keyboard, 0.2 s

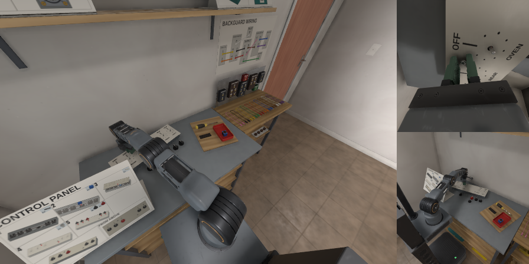R -428 677 514, -1 100 0, 94 1 -34, 17. Base. Camera 750, 0 71 71, 100 0 0

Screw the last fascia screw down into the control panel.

> q26
